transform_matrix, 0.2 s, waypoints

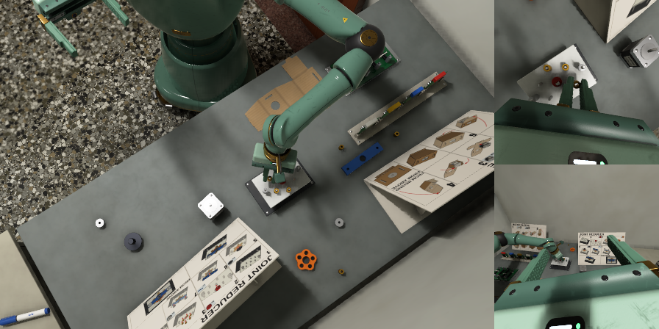R 440 -32 520, 60 78 -14, 79 -57 22, 110. L 576 351 99, 38 -2 -93, -2 -100 1, 13. Base. Camera 806 327 1241, -22 -4 -98, -18 98 0
right matrix: -0.089 0.793 0.602 0.440 0.246 -0.569 0.785 -0.032 0.965 0.218 -0.145 0.520; gripper: 0.110
left matrix: 0.927 -0.017 0.375 0.576 -0.012 -1.000 -0.016 0.351 0.375 0.010 -0.927 0.099; gripper: 0.013
base: 0.000 0.000 0.000

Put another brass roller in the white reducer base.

right matrix: -0.089 0.793 0.603 0.440 0.246 -0.569 0.785 -0.032 0.965 0.218 -0.144 0.520
left matrix: 0.927 -0.008 0.375 0.577 -0.004 -1.000 -0.012 0.351 0.375 0.010 -0.927 0.097; gripper: 0.000
